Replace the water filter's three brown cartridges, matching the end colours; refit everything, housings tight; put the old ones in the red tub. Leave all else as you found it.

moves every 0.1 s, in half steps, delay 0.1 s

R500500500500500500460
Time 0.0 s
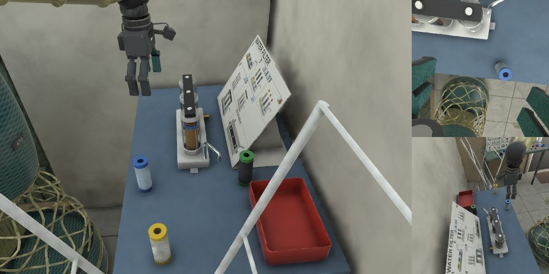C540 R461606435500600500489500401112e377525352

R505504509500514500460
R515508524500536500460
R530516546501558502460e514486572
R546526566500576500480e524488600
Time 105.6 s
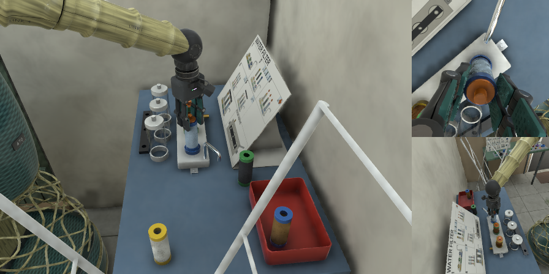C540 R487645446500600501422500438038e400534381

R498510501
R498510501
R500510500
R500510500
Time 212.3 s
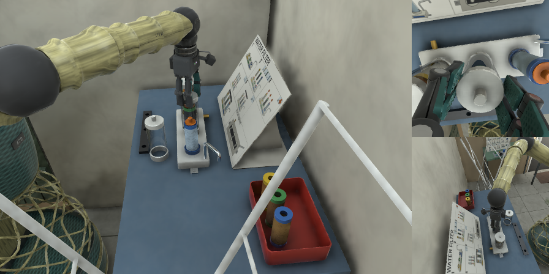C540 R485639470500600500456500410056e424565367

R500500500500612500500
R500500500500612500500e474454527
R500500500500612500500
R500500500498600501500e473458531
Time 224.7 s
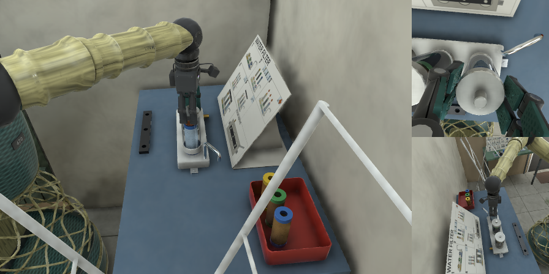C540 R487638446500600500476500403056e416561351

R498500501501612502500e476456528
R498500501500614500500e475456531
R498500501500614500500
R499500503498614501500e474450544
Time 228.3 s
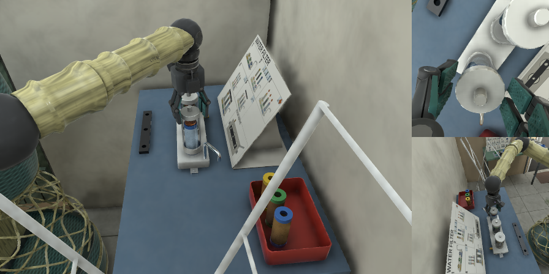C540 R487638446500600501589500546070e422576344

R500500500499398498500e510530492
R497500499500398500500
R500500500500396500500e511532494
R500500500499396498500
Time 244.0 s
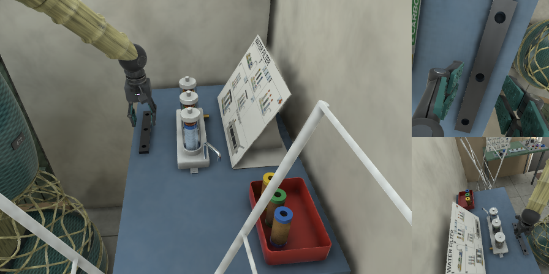C540 R444668481500600501400500492056e388526415

R499548503
R501544502e521520518
R500526500e514514510
Re505504502
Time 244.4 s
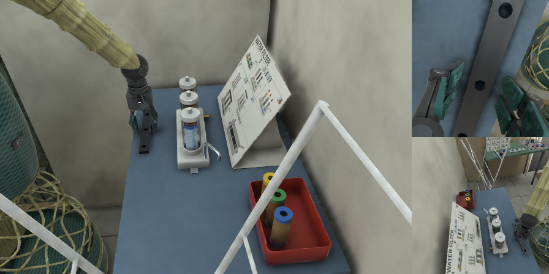C540 R443677482500600500400500492056e392530419

hold
R500500500500500500464
hold
R500500500
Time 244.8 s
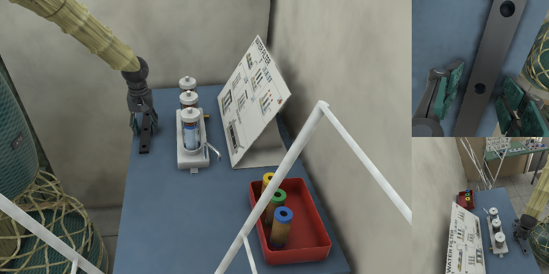C540 R443678482500600501400500492056e392531419

hold
hold
hold
R500496500
R500482500
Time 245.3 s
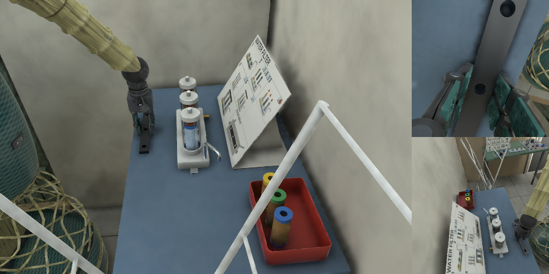C540 R444678481500600500400500492032e392531419

R500464500
R500438500
R502418499e468470465
R506404498e467468457
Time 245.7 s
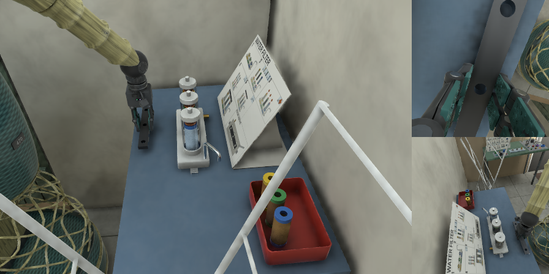C540 R444671481500600500400500492032e389527417

R509400497e468470459
R516400498e470476460
R524402495e476482464
R534408489e484486468
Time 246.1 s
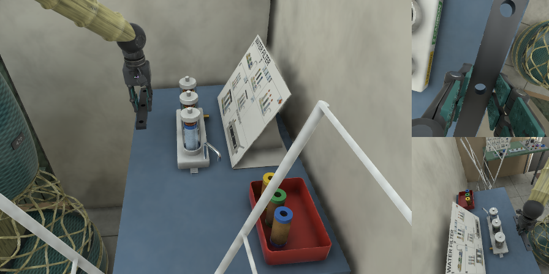C540 R446649481500600501400500492032e381521408

R546412487e493492470
R560428484e511504477
R576444480e523514483
R589466476e539524490
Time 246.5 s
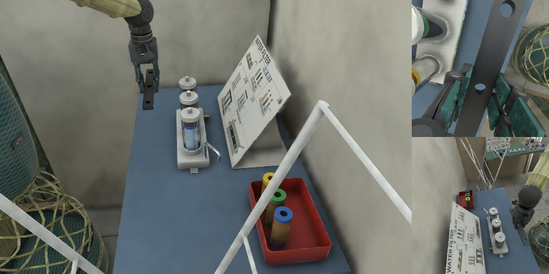C540 R455630478500600501400500492032e380519401

R595484473e547530495
R593496476e552534498
R588502478e549534499
R564510483e537528501
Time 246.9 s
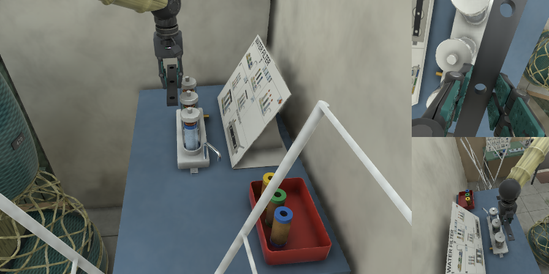C540 R475625472499600501400499492032e390525399

R539514490e522518502
R516508496e510508503
R504502499e501502502
Re498500501
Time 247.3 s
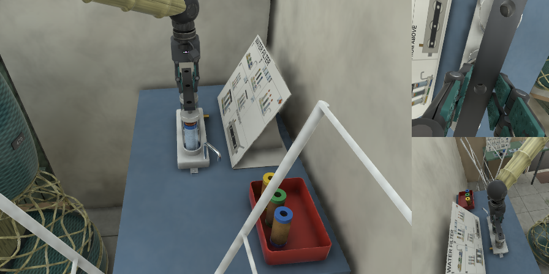C540 R485628470500600501400500492032e396530399

hold
hold
R500502500
R500506500
R500508500
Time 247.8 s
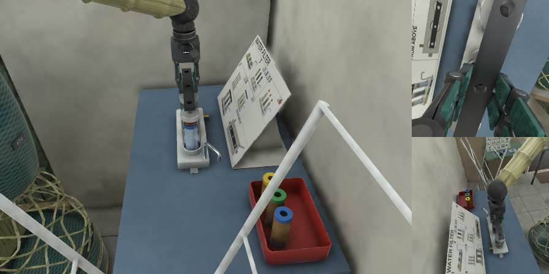C540 R485628470500600500400500492032e396530399

R500508500
R500508500
R500508500
R500510500
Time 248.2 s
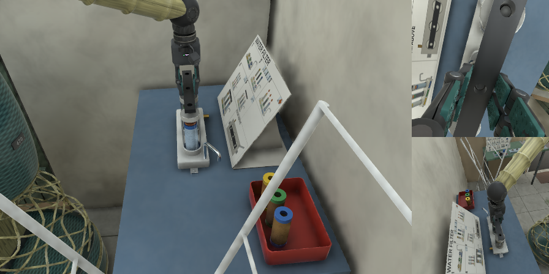C540 R485630470500600500400500492032e396530400

R498510501
R498508501
R500508500
R500508500
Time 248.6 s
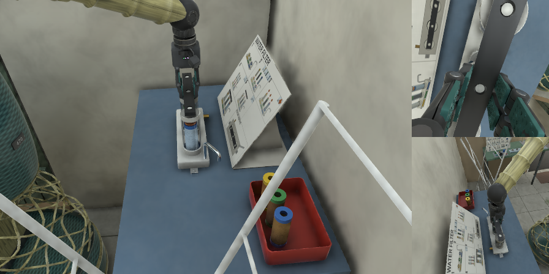C540 R485632470500600500400500492032e397531400

R500508500
R500508500
R500508500
R500500500
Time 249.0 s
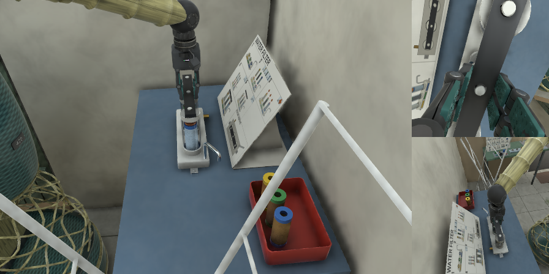C540 R485634470500600500400500492032e397531400

hold
hold
hold
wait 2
R500500500500500500524
